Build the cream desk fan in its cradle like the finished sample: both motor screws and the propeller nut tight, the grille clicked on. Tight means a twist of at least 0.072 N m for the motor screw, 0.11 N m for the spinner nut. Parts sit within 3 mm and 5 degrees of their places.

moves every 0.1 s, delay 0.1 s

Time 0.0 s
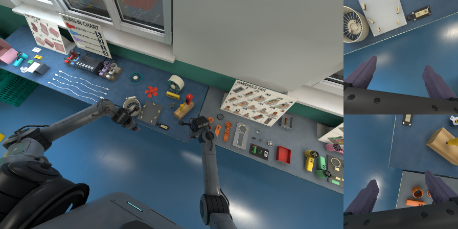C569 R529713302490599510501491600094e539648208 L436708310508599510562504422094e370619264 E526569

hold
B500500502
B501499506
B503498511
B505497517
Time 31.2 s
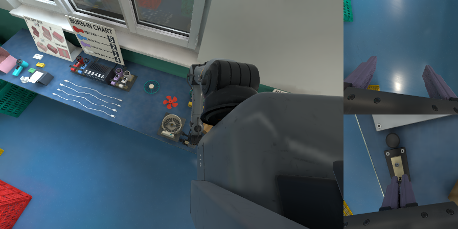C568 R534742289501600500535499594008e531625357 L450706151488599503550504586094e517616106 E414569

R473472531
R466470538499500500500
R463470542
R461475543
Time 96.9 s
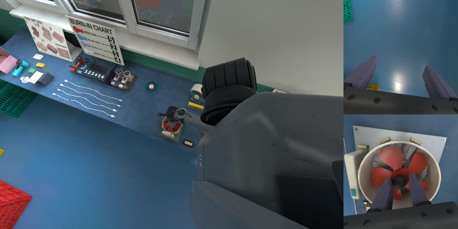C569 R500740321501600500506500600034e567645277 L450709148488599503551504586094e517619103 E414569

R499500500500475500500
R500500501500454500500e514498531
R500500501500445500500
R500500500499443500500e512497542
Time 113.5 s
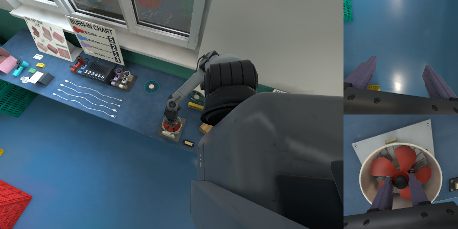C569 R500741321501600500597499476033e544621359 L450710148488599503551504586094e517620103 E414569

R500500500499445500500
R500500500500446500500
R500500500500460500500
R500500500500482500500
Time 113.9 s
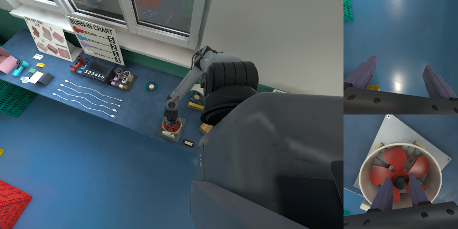C569 R500741321501600500587499549033e539618362 L450710148487599503551504586094e517620103 E414569

hold
hold
R500500499499501500466
hold
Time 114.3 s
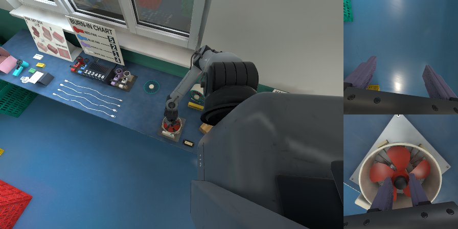C569 R500741321501600500586499551033e538618362 L450710148488599503551504586094e517620103 E414569

R500500500500500500500
hold
R500500500
hold
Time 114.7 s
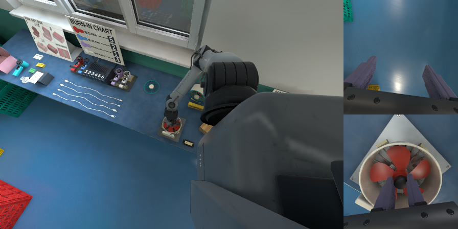C569 R500741321501600500586499551024e538618362 L450710148488599503551504586094e517620103 E414569

hold
R500500500500514500500
R500500500500536500500
R500500500501549500500
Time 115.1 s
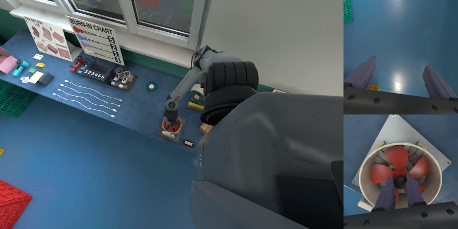C569 R500741321501600500596499528024e540619362 L450710148488599503551504586094e517620103 E414569

R500500500501552500500
R500500500500552500500
R499500500500553500500
R499500500501553500500
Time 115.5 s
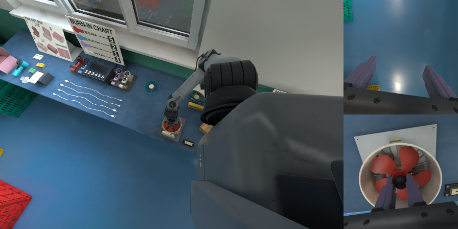C569 R500741321501600500587499450024e547622358 L450710148488599503551503586094e517620103 E414569

R500500500500553500500
R500500500500553500500
R500500500500552500500
R499500500500552500500
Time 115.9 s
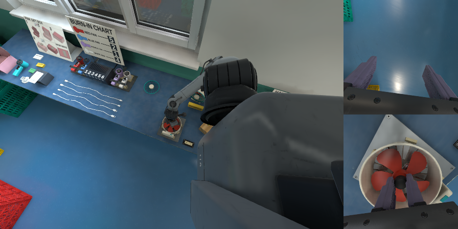C569 R500741321501600500524499403024e555626352 L450710148488599503551504586094e517620103 E414569

R499500500501553500500
R499500500501553500500
R500500500501553500500
R500500501501553500500
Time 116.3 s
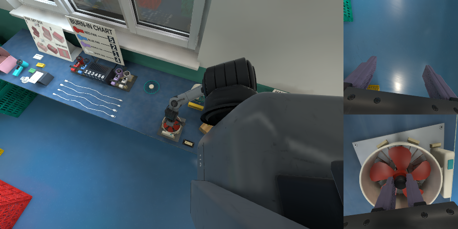C569 R500741321501600500446500416024e565632340 L450710148488599503551504586094e517620103 E414569

R500500501501552500500e517514464
R500500501501552500500
R500500501501552500500
R500500501501552500500e509513454
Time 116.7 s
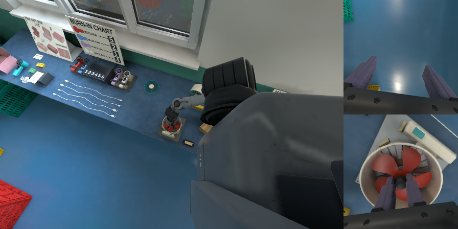C569 R500741321500600500402500480024e572638322 L450710148487599503551504586094e517620103 E414569

R500500501500553500500
R500500501500553500500e502510452
R500500501501552499500
R499500501501539499500
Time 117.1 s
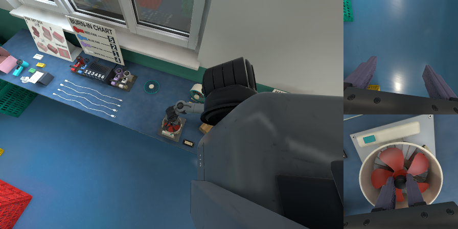C569 R500741321501600500418501557025e573643300 L450710148488599503551504586094e517620103 E414569

R498500500501518500500
hold
R498500501500501501500
hold
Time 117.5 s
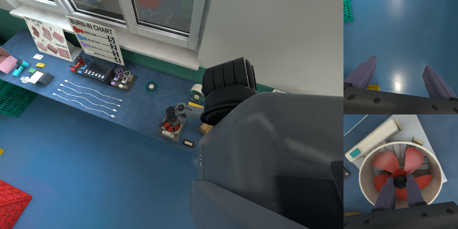C569 R500741321501600500428501569025e573644296 L450710148488599503551504586094e517620103 E414569

hold
R498500501500510500500
R498500501500526500500e496502482
R498500500501536501500e493503468
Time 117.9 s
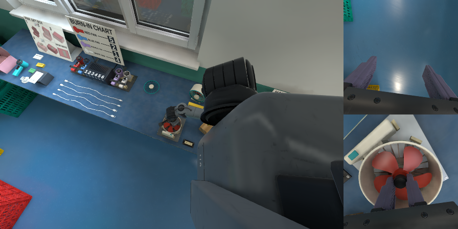C569 R500741321501600499441501581025e572644292 L450710148488599503551504586094e517620103 E414569

R498500500501539501500
R497500500501529500500
R497500501500513500500
hold
